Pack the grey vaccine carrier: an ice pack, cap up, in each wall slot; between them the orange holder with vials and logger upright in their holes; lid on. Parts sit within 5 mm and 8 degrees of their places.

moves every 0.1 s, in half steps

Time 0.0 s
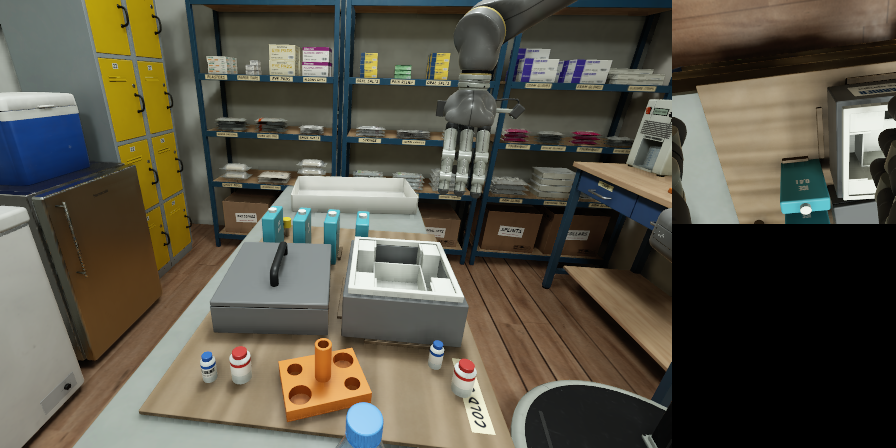C522 R571543434500600500473500404152t500408676i530590678m500590678r470590678e652432398

hold
B504500505
B516500517
B531501533
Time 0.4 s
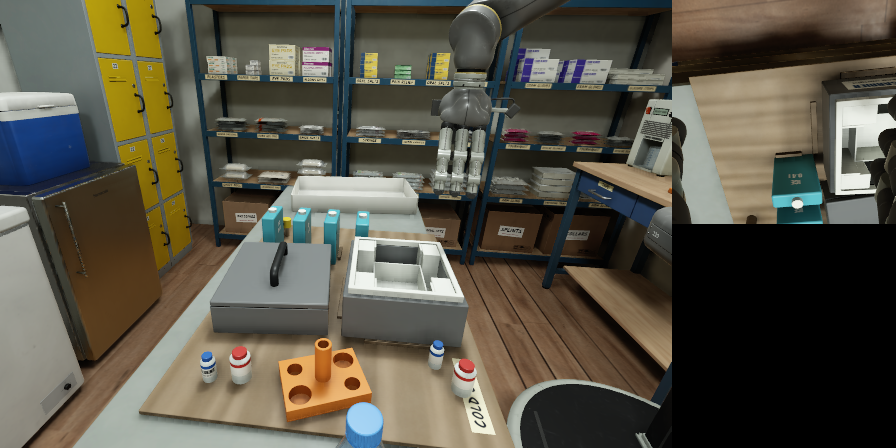C522 R567542432500600500475500403152t500408676i530590678m500590678r470590678e649431398

R493504498 B543502547
B551503556
B555503559
B554503557
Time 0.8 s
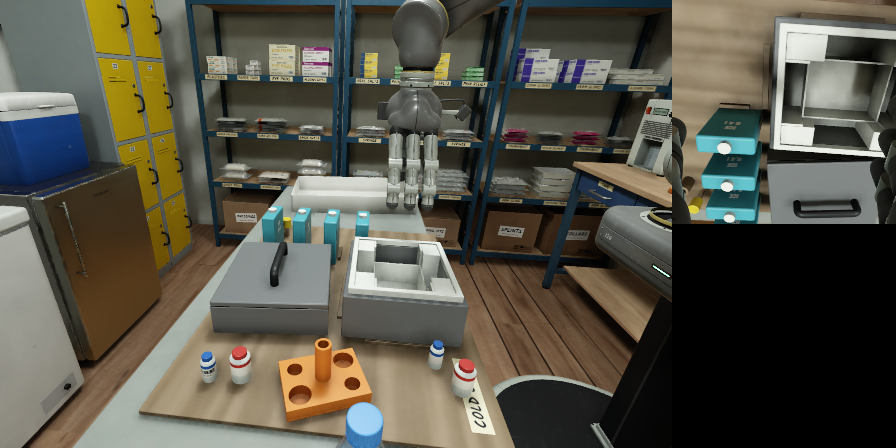C522 R534543412500600500493500400152t500408676i530590678m500590678r470590678e625432394

B548502551
B538502540
B524501527
B510500510
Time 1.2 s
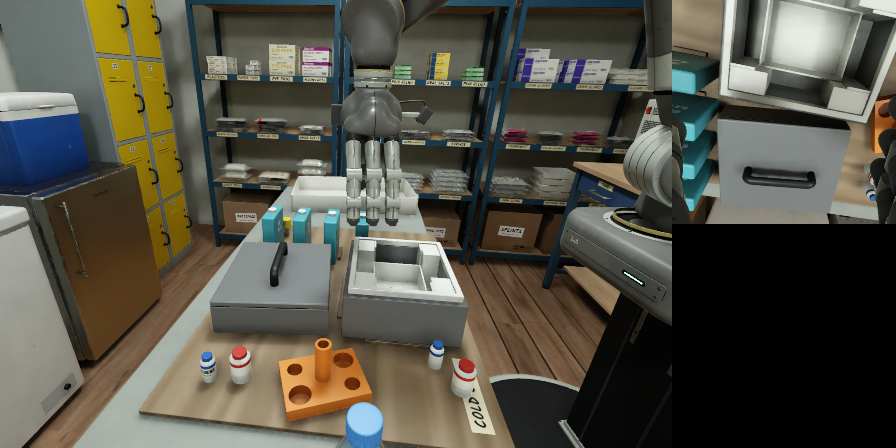C522 R517543397501600500504500400152t500408676i530590678m500590678r470590678e606432389

R504496504
hold
R500500500
hold
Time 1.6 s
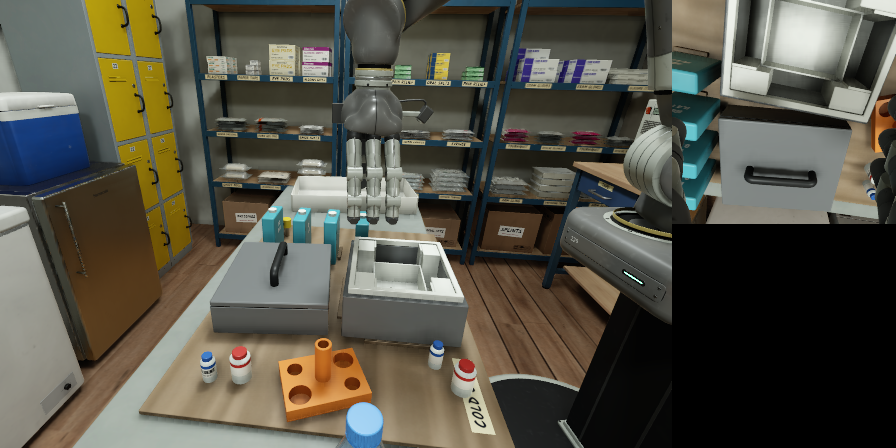C522 R517543398500600500504500400152t500408676i530590678m500590678r470590678e606432389

hold
E498501
E481511
E452527
E422544
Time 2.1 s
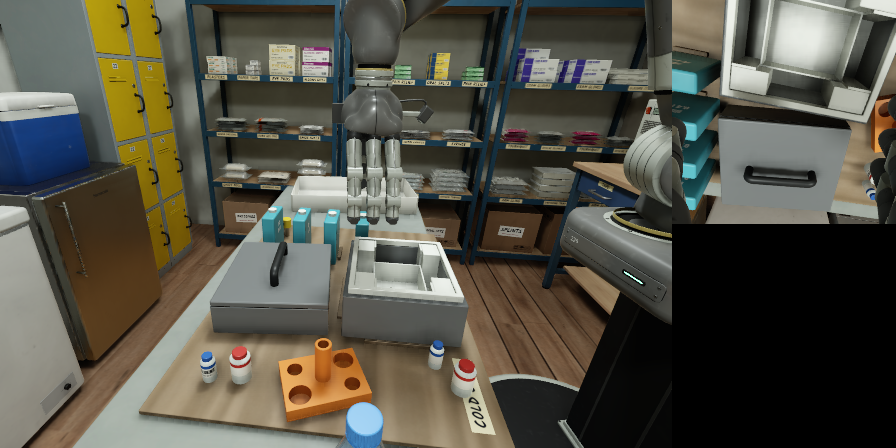C522 R517543398500600500504500400152t500408676i530590678m500590678r470590678e606432389

E406554
E410552
E434538
hold
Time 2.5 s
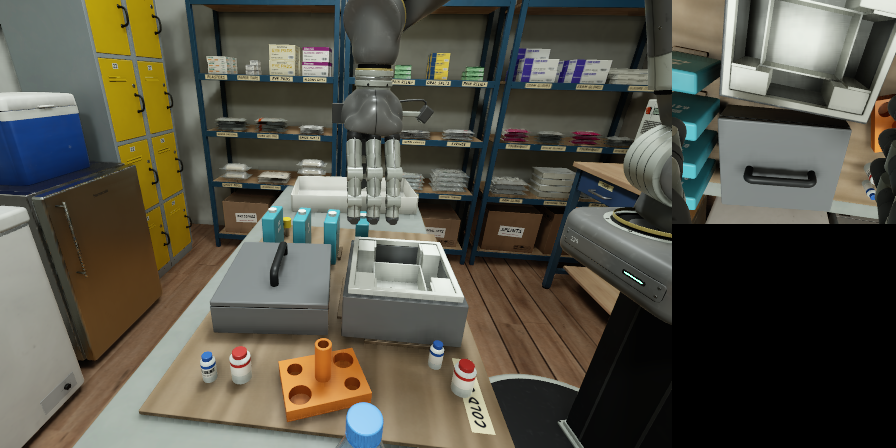C522 R517543398500600500504500400152t500408676i530590678m500590678r470590678e606432389

R501500502
hold
hold
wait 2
R500498500500502500500t500501500i500499500m500499500r500499500
